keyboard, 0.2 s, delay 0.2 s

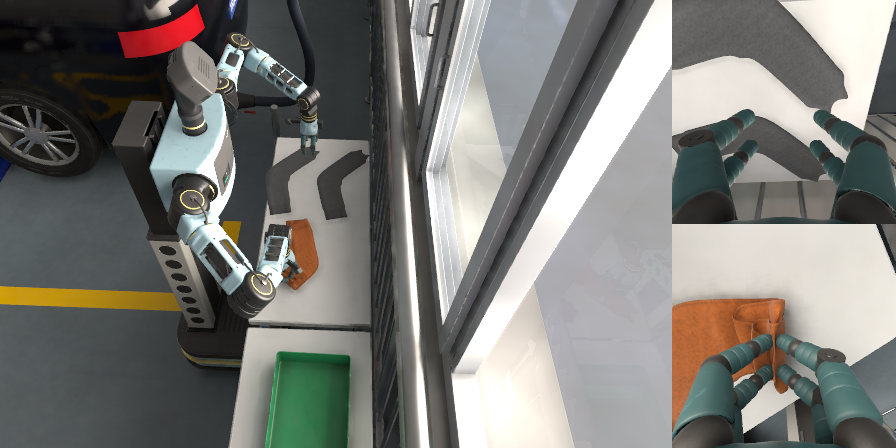R -154 1425 888, -3 100 -3, -67 -4 -74, 1, tips 19 -17 130, 19 0 130, -19 -1 129, -19 -18 130. L -77 1336 1436, 0 100 0, 9 0 100, 58, tips 19 37 131, 19 -37 131, -19 -37 131, -19 37 131. Base. Camera 1462, 1 79 62, 100 -2 0

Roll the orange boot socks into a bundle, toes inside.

R> d11 r2 w17 k5 q4 j3 x1 middle 0 -1 0
